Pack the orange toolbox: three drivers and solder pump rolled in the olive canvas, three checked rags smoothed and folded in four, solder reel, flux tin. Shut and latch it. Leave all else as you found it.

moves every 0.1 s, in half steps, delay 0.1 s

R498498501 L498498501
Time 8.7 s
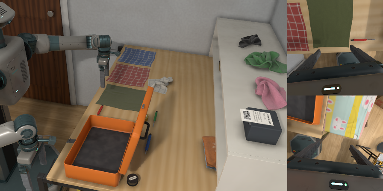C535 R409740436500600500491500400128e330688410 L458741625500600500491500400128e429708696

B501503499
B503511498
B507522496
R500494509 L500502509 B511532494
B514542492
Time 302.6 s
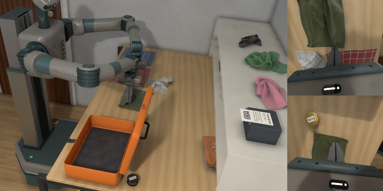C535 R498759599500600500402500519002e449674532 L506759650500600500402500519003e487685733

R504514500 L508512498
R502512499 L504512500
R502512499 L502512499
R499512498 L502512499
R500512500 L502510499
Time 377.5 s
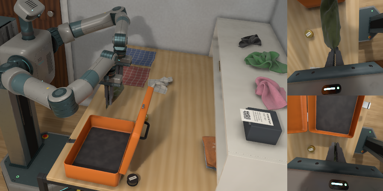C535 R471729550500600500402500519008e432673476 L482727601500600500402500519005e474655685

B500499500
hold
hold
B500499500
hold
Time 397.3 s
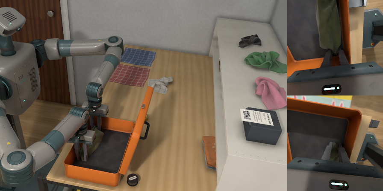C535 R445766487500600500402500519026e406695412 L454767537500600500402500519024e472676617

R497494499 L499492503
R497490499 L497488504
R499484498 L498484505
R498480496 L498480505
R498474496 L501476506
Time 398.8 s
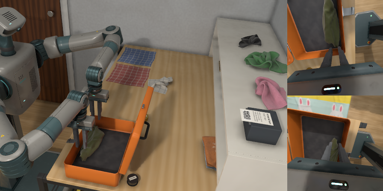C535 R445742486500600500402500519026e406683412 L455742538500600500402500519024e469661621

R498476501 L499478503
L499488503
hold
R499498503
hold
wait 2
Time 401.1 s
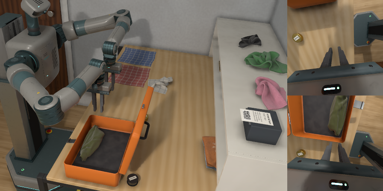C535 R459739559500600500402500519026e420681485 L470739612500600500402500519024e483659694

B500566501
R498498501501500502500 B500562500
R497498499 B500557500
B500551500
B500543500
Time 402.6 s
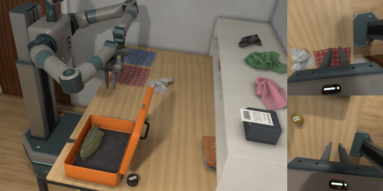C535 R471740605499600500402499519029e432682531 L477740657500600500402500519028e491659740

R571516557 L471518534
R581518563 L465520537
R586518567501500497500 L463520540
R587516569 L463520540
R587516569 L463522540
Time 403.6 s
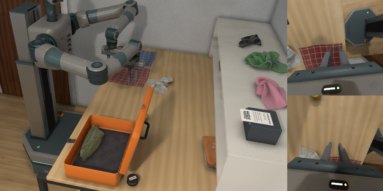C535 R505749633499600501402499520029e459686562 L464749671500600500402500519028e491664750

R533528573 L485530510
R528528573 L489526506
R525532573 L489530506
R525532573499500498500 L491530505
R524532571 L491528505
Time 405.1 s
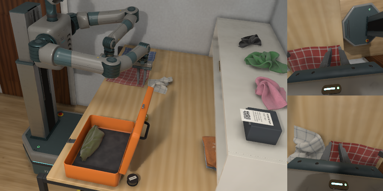C535 R516767661500600500402500520029e469696589 L460766674500600501402500519028e493675748

R497514499 L497516499
R497510499 L499510498
R497506499 L499506498
hold
R500500500
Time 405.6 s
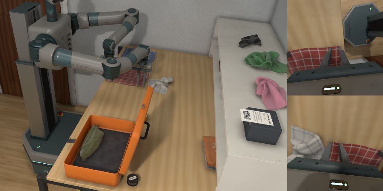C535 R516769661500600500402500520029e469697589 L460769674500600501402500519028e494677747

hold
hold
R497498499500500500497
hold
L498500501
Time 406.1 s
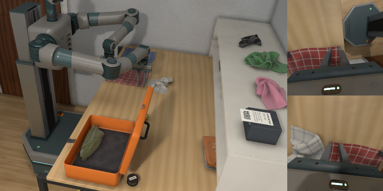C535 R516769661500600500402500520026e469697590 L460769674500600501402500519028e494677747

R497500499 L498502501
R497502499
R497504499 L497502499
R494504501 L502502499
R489504501500500500503 L505502497
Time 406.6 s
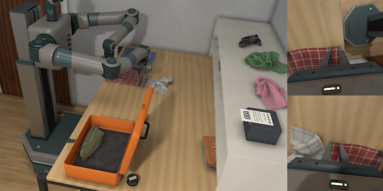C535 R516769661500600500402500520026e469697589 L461769674500600501402500519028e494678747

R488502502 L510500497
R488502502 L510500497
R491502500
hold
hold
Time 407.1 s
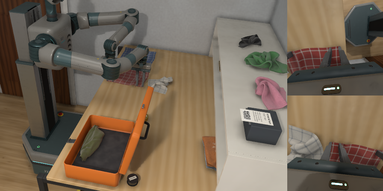C535 R514769661500600500402500520029e469697589 L462769673500600501402500519028e494678748

L500502500
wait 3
R497502499500500500490 L500500500500500500490
R497502499500500500490 L500500500500500500490
R497502499500500500490 L500502500500500500490
R497502499500500500491 L498502501500500500491
R497502499500500500494 L498500501500500500495
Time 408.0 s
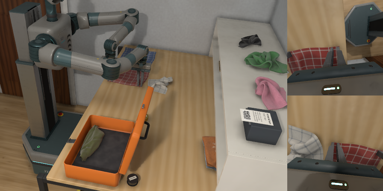C535 R514769661500600500402500519010e469698589 L462769673500600500402500519009e494678748

R497502499500500500495
L497502499
hold
hold
R497500499
hold
R497502499 L497500499
hold
hold
hold
L498502501
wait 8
R497504499 L497500499
hold
R497502499
L500502500
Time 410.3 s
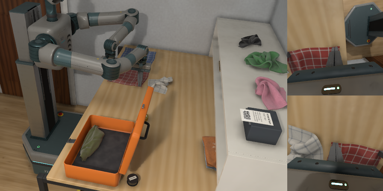C535 R514769661500600500402500519000e469698589 L462769673500600500402500519001e494678748

hold
hold
hold
hold
R497504499
hold
hold
R497502499
hold
hold
hold
R497504499
hold
R497502499
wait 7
R497504499
hold
R497502499
hold
hold
hold
hold
hold
R497500499500500500512 L498500501500500500511
L498498501
R497496499 L499494498499500498500
R497492499 L499490498
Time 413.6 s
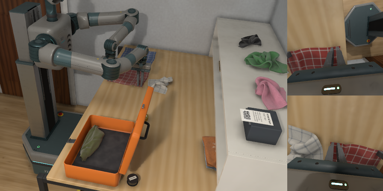C535 R514769661500600500402500519012e469697589 L462769674500600500402500519012e494678748

R498488501500496500500 L497488499499496498500
R500486500500492500500 L498486501500492500500
R501488502500482500500 L496488502500482500500
R501490502500472500500 L499492503500474500500
R499494503500464500500 L497494504500466500500
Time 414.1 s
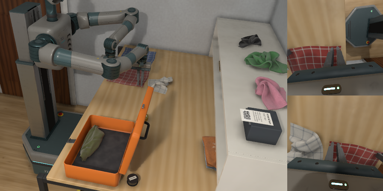C535 R514767661500600500401500510012e469696589 L462767674500600500401500510012e493676749

R499494503500460500500 L497496504500460500500
R500496504500460500500 L497496504500458500500
R502494504500458500500 L497496504500458500500
R502496504500458500500 L497496504500458500500
R502496504500458500500 L497496504500458500500
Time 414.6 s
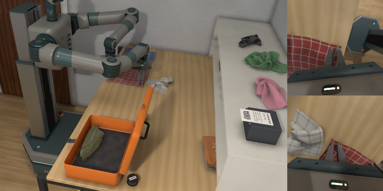C535 R515766662500600500402500479012e470695590 L462766675500600500402500480012e493677750

R500496504500458500500 L497496504500458500500
R500494504500458500500 L497494504500458500500
R500494504499458498500 L496494505500458500500e498496505
R499496503499458498500 L496496505500458500500
R501496502500458500500 L497496504500458500500
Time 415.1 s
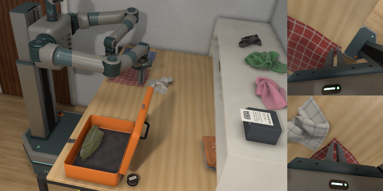C535 R515766663500600500414500450012e470695591 L462766676500600500414500450012e493676751

R501494502500458500500 L497496504500458500500
R502494504500458500500 L497496504500458500500
R500494504500458500500 L497496504500458500500
R502496504500458500500 L497494504500458500500
R502494504500458500500 L497494504502458499500
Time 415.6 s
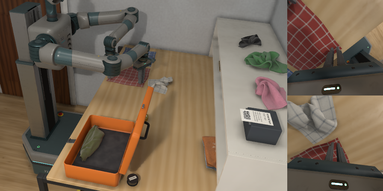C535 R516765664500600500437499423012e470694592 L462765677500600500437500423012e493677753

R502494504502458499500 L497496504502458499500
R501494502502458499500 L497496504500458500500
R501496502500458500500 L497496504500458500500
R501496502500458500500 L497496504500458500500
R500496504500460500500 L497496504500460500500e499496507
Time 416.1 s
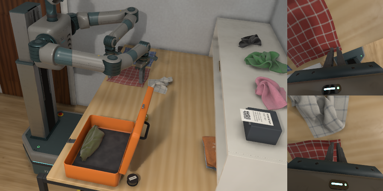C535 R517764665500600500464500407012e470693593 L462764678500600500464500407012e493677753

R499494503500464500500 L497496504500464500500
R499494503500472500500 L497496504500472500500
R498496501500482500500 L496498502500480500500
R498498501500490500500 L498498501
hold
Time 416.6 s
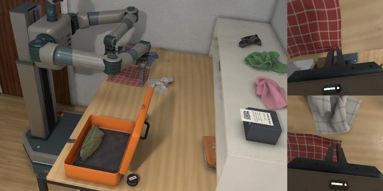C535 R517764665500600500480500402012e471693594 L462764678500600500481500402012e492676754

hold
hold
R499500498500500500534 L497500499500500500534
R499502498 L497502499
R500506500 L496506500
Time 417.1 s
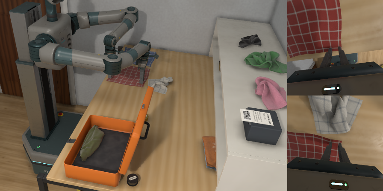C535 R517764665499600500481500402046e471693594 L462764678500600500481500402046e492677754

R500510500501500497500 L496510500
R502512499 L493514499
R501512497 L493514499
R501512497 L493514499
R499512498 L496512500
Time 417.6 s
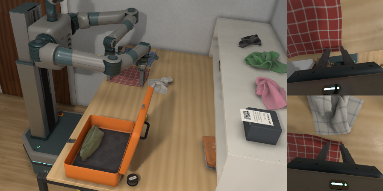C535 R518767665500600500481500402046e471695594 L461767678500600500481500402046e493679754

R500510500 L497510499
R498508501 L498508501
R497506499 L497506499
R497504499
hold
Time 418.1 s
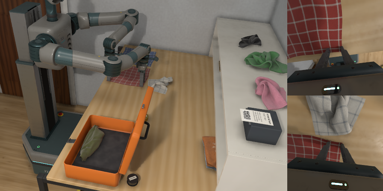C535 R518769665501600500481500402046e471696594 L461769679500600500481500402046e493681754

L499500498
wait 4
R497500499 L498500501
R497502499 L498504501
R497506499 L498506501
R497508499 L497506499
hold
hold
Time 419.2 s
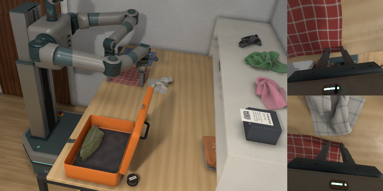C535 R518769665501600500481500402046e471696594 L461769678500600500481500402046e493681753

R497506499500500500490 L498506501500500500490
R497506499500500500490 L498506501500500500490
R497506499500500500490 L498506501500500500490
R497506499501500502490 L498504501500500500490
R497506499501500502490 L497504499500500500490
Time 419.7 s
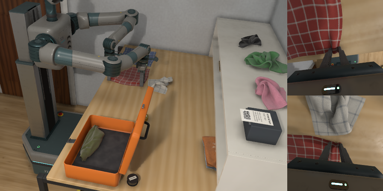C535 R518769665501600500481500402027e471696594 L461769679500600500481500402027e493681754

R499506498500500500490 L497504499500500500490
R499506498500500500490 L497504499500500500492
R497504499500500500492 L497504499500500500492
R497506499500500500492 L498504501500500500494
L498506501500500500494
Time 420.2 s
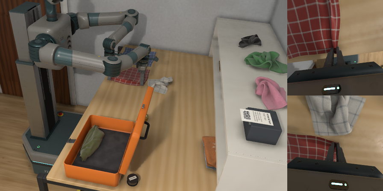C535 R518769665500600500481500402008e471696594 L461769679501600500481500402010e493681753

L498504501500500500495
R497504499 L497504499500500500495
L497504499500500500495
R497506499
hold
hold
hold
L498506501
hold
hold
L497504499
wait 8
L498506501
hold
hold
L497504499
hold
hold
hold
hold
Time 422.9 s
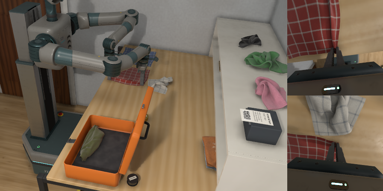C535 R518769665501600500481500402008e471696594 L461769679501600500481500402010e493681753

L498506501
hold
hold
L497504499
hold
hold
L498506501
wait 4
R497508499 L497504499
hold
R497506499
L498506501
hold
hold
R499498498
hold
hold
R498500501500500500495
R498500501500500500497
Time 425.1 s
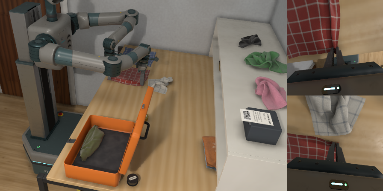C535 R518769665500600500481500402006e471696594 L461769679501600500481500402010e493681754

R498500501500500500504
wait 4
L497498499
hold
hold
R497498499
hold
R499498498500500500495
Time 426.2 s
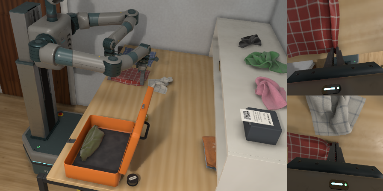C535 R518769665500600500481500402003e471696595 L461769679501600500481500402010e493681753

hold
hold
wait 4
R496500497
hold
hold
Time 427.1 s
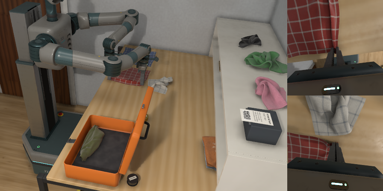C535 R518769665500600500481500402003e471696594 L461769679501600500481500402010e493681753

L500500500
hold
R499498498
R499496498 L497496499
R499492498 L498492496
R498482496 L497482495
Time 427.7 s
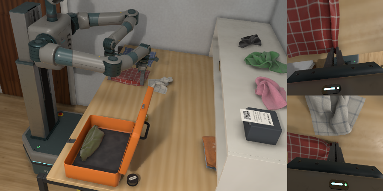C535 R518769665500600500481500402003e471696594 L461769679501600500481500402010e493681754

R497472495 L499474494
R499464494 L498466492
R499462494 L498462492
R499460494 L499460489
R497458490 L498458488501500502500
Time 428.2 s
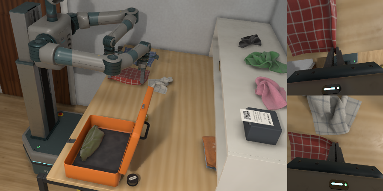C535 R518763664500600500481500402003e470692593 L461763677501600500481500402010e493676753

R497454486 L498454483
R496450480 L496450480
R495444473 L494446472
R493440470 L493442465
R494438467 L493438461
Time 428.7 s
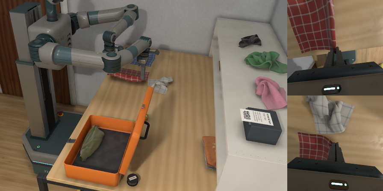C535 R518751660500600500481500402003e470686589 L460751672500600500481500402010e492668748

R494436463 L493438461
R494438463 L493436461
R494436463 L493438461
R494436463 L492436459e491456466
R492436464 L491438457
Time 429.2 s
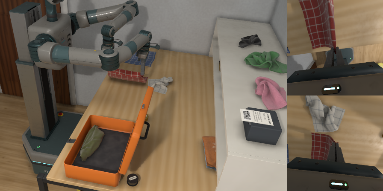C535 R517739652500600500481500402003e467678583 L459739665500600500481500402010e491659741

R491440457498500501500 L491440453498500501500
R489446449 L489446447
R486452440496500502500 L487452439496500500500
R485456431 L485458431
R484458427496500500500 L483460425496500500500
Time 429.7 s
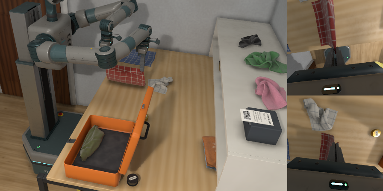C535 R515727640500600499481499402003e463672574 L457727652500600499481499402010e488651730

R483460425496500500500 L483462425496500500500
R482462424496500500500e467460452 L483460425496500500500
R482462424495500503500e464452454 L483460425494500501500
R483460425 L483460425
R484460427496500500500 L483462425494500501500
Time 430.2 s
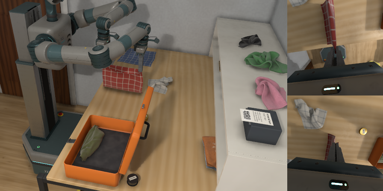C535 R511718623499600496481496402003e456664563 L454718635499600496481496402010e485647716

R485462426494500501500e466468462 L483466425
R483466425e465462464 L484468427494500501500
R482474428494500501500e466468466 L484476429493500499500
R483482430494500501500 L484482432493500499500
R485490433494500501500 L484490432493500499500
